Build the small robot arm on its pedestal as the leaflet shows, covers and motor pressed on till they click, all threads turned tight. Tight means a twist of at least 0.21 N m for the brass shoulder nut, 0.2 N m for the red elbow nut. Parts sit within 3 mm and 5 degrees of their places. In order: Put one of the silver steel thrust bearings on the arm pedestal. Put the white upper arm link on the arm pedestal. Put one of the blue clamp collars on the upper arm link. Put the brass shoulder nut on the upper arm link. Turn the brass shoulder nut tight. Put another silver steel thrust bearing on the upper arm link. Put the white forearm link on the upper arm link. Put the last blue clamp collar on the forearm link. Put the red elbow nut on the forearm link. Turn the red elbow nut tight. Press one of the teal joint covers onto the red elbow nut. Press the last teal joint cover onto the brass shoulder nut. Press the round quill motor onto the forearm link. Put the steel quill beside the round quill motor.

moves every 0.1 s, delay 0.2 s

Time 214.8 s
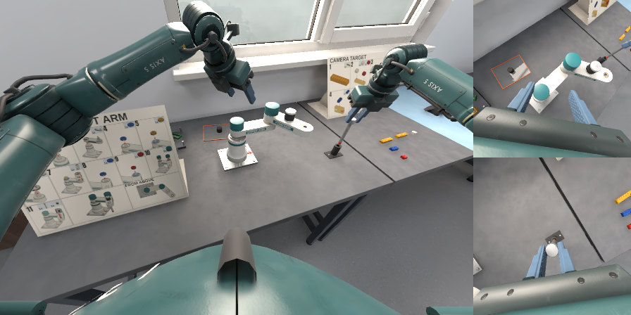C546 R602581378500597526600500498023e611540289 L504558369535582545579500439067e423537308 E500545

R463463485500495500500
R458469481499495500500
R456473481499494500500
R454472481500494500500
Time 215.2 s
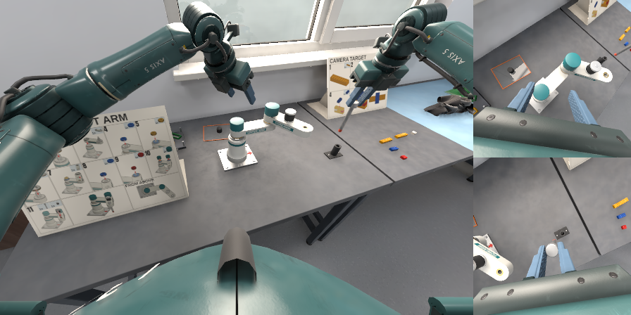C546 R591563373499596527600500506023e611533289 L504558369535582545579500439067e423537308 E500545

R454473481500495500500 L500500500
R455473481500495501500
R457477482499494501500
R462483484499495500500
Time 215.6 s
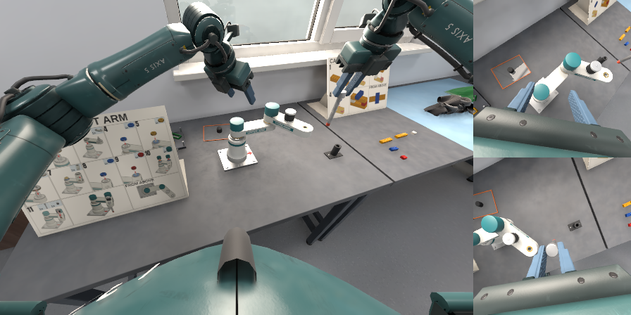C546 R572551364497596526599499514023e609529291 L504558369535582545579500439067e423537308 E500545

R475498490500496500500
R489511495500497501500
R498511498
R499503500500499500500
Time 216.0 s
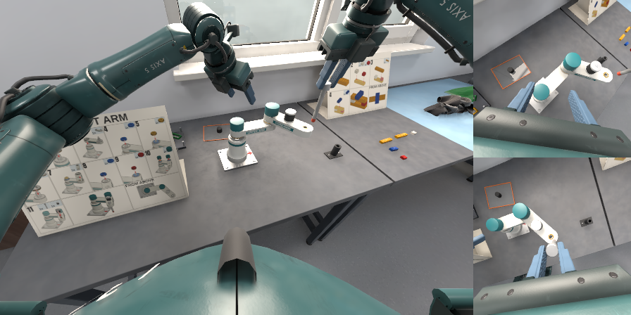C546 R556546358495597526598499522023e605527294 L504558369535582545579500439067e424537308 E500545

R499500500
hold
hold
hold
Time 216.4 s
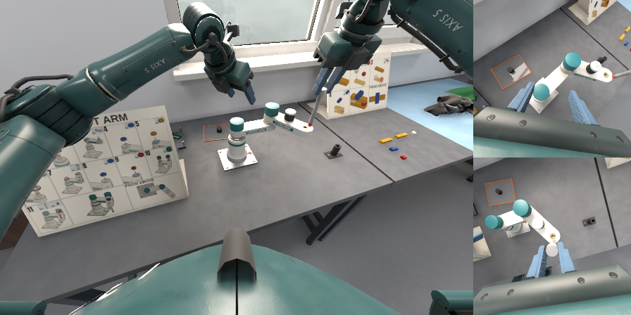C546 R556547357494597525597499523023e605527293 L504558369535582545579500439067e424537308 E500545

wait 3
R499500504
R497501508
R497503509500500501500
R498504507
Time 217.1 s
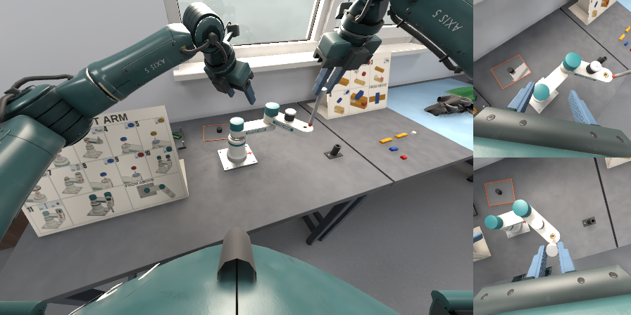C546 R555548358494597525597500523023e605527294 L504558369535582545579500439067e423537308 E500545

R499504504
R499503502
R500502500
hold
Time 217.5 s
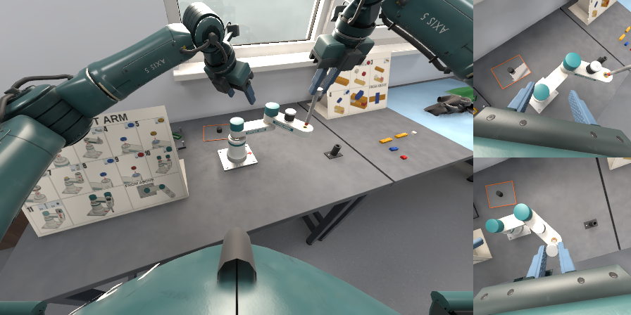C546 R554549361493597525597501523023e603528295 L504558369535582545579500439067e423537308 E500545

hold
hold
R500501500
R500502500
R500504500
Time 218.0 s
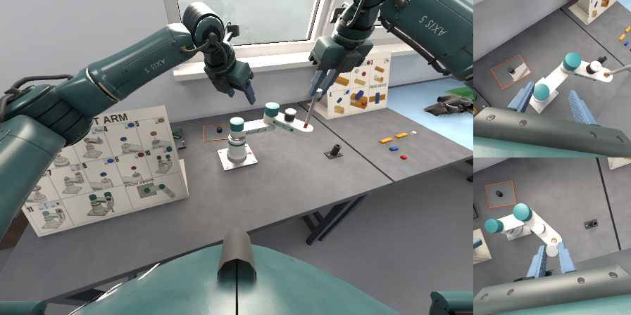C546 R554550361493597525597501523023e603528295 L504558369535582545579500439067e423537308 E500545

R500505500
R500504500
R500502500
hold
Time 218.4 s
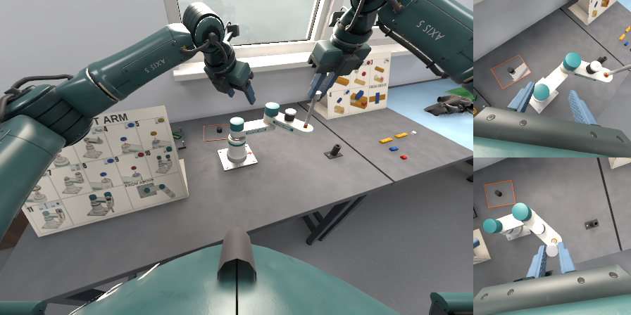C546 R554552361493596525597500523023e603529295 L504558369535582545579500439067e423537308 E500545

hold
hold
R500506500
R499512499
R499518499
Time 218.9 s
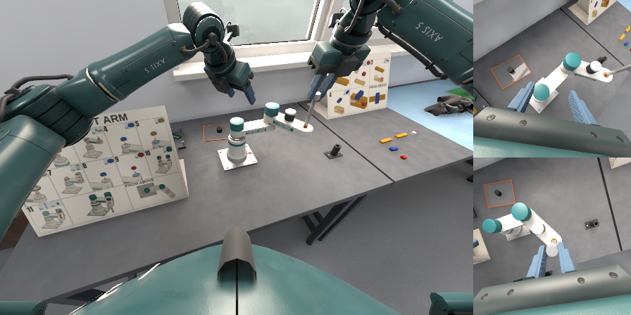C546 R554552361493596525597500523023e604529295 L504558369535582545579500439067e423537308 E500545

R500521500
R500524500
R499524499
R499524499
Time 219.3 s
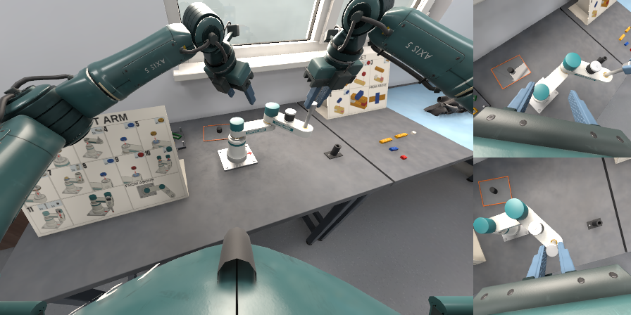C546 R554562361494597525597500523023e606534294 L504558369535582545579500439067e423537308 E500545

R499522499
R499520500499499501500
R499517500
R499512500
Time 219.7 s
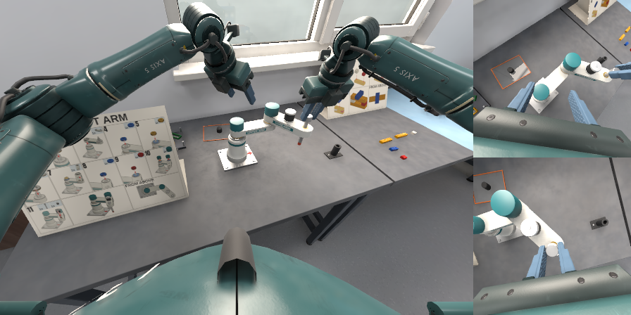C546 R554571361494596526597500523023e607537293 L504558369535582545579500439067e423537308 E500545

R499508499
R499505499
R499503500500500500500
R499501500
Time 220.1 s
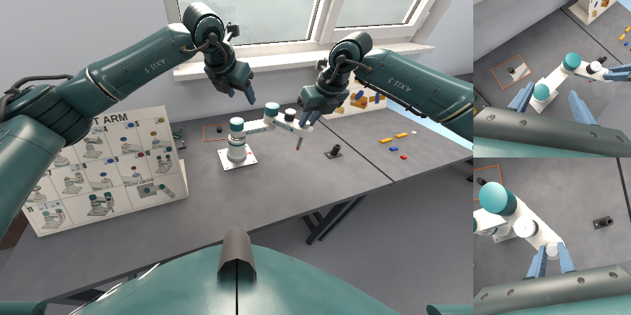C546 R554576361493597525597500524023e607540292 L504558369535582545579500439067e423537308 E500545

hold
hold
R499501500500500500517
hold
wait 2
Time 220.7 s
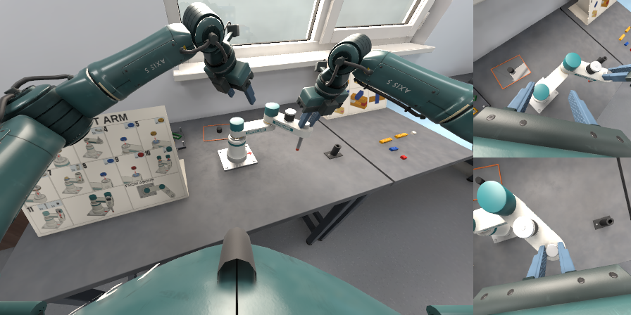C546 R554576361494597525597500523025e607540293 L504558369535582545579500439067e423537308 E500545

hold
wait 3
R500498500
R500495500
R500492500
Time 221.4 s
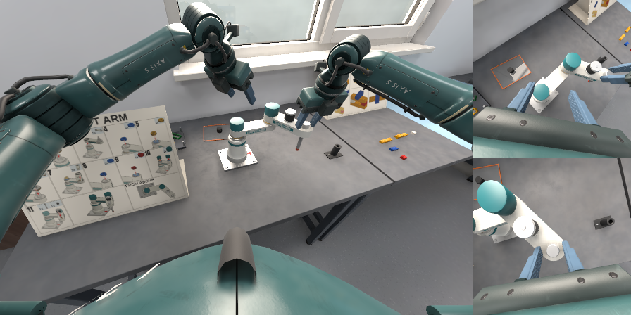C546 R554576361494597525597500523040e607541293 L504558369535582545579500439067e423537308 E500545

R500489500
R496485497501497500540
R489479492504493501500
R479482484506490502500e504492496
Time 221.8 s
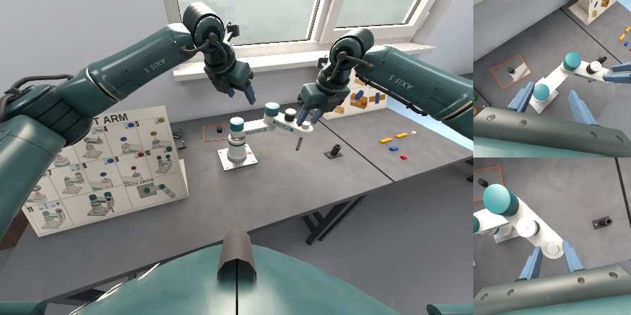C546 R554573361494597525597500523040e607539293 L504558369535582545579500439067e423537308 E500545

R469493474506489502500
R462502468506489502500
R460504467506489503500
R459505465506488504500
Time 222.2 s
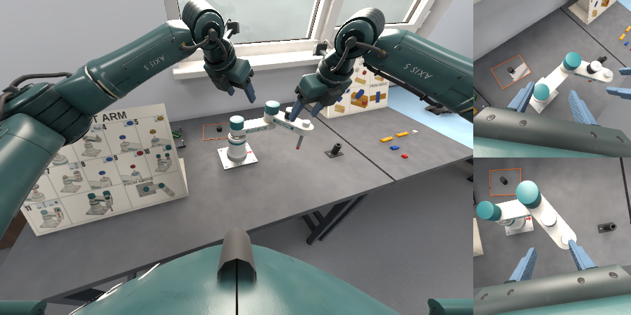C546 R545565354488594531593500536067e609535291 L504557369535582545579500439067e424536308 E500545

R459505466506488504500
R460505467505489504500
R464504470505490504500
R471503475504492503500
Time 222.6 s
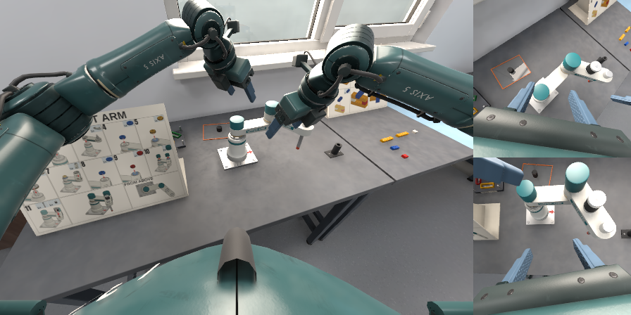C546 R528567339478590538586500551080e608537292 L504557369535582545579500439067e424536308 E500545

R479502482503495503500
R487502490501497502500
R495501496
R499500499500499500500
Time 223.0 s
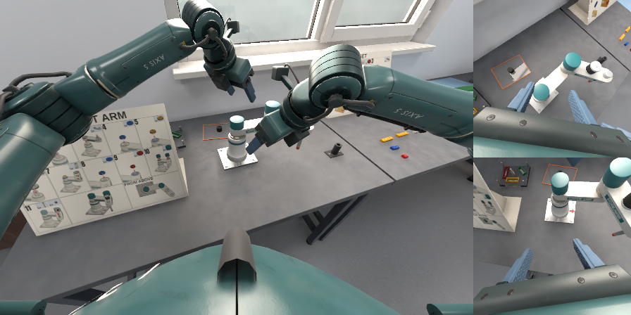C546 R515568329469586541579500561080e605539295 L504557369535582545579500439067e424536308 E500545

hold
hold
hold
hold
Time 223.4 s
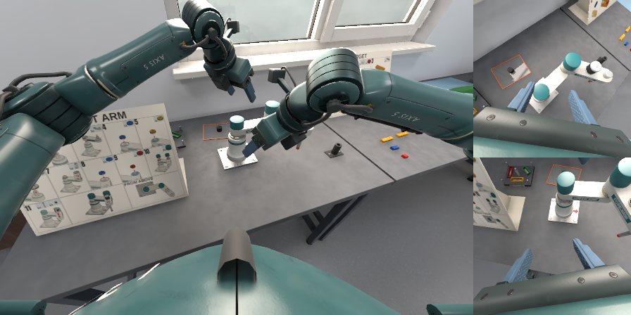C546 R514568327468586540578500562080e604539295 L504557369535582545579500439067e424536308 E500545

hold
hold
hold
hold
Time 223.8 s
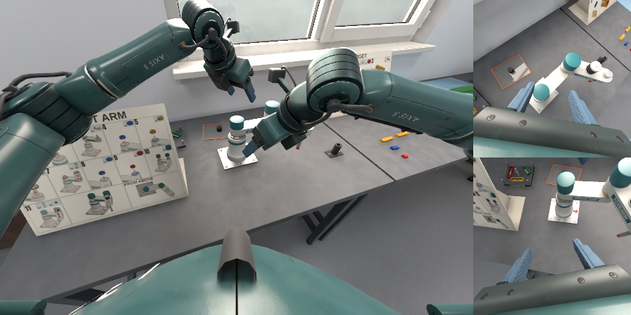C546 R514568327468586540578500562080e604539295 L504557369535582545579500439067e424536308 E500545

hold
hold
hold
hold
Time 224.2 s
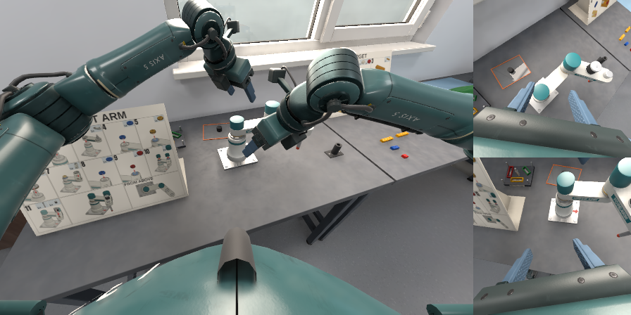C546 R514568327468586540578500562080e604539295 L504557369535582545579500439067e424536308 E500545

done
